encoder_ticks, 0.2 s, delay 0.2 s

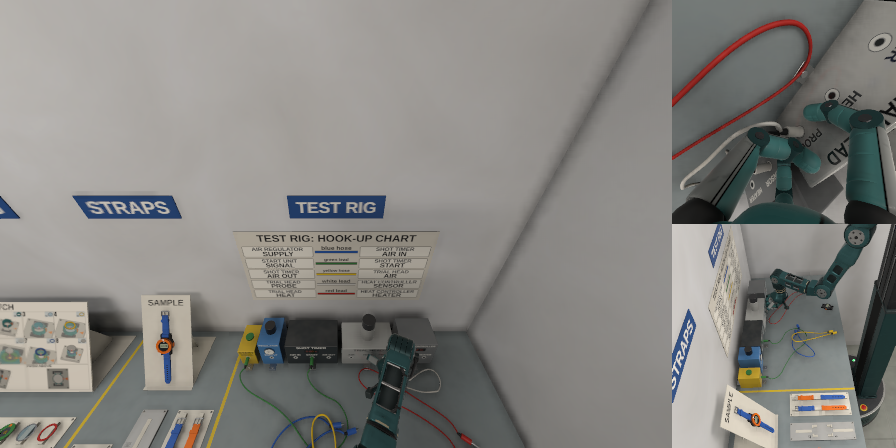R joints 26 16 81 -4 -103 -30, 499 -169 835, 54 2 -84, 84 5 54, 46, tips 0 29 106, 29 17 145, -27 15 145. Torso joints 753. Base. Head 0 33. Camera 118 1 1668, 84 0 -55, 0 -100 0
2343,2230,2972,2004,874,1708,46,0,29,106,29,17,145,-27,15,145,753,0,0,2048,2047,2425

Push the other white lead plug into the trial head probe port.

2343,2232,2970,2004,876,1709,31,0,29,106,21,12,151,-16,9,151,753,0,0,2048,2047,2425
